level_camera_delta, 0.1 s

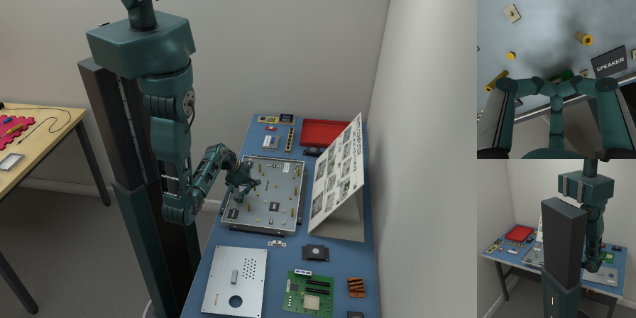R -45 1015 1062, 0 100 0, -93 1 -35, 0, tips 0 -7 135, 7 4 134, -7 4 135. Base. Camera 1043, -3 62 79, 100 5 0

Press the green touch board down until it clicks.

R501514499499500501501t500506498i493496497m508496495 B500500500
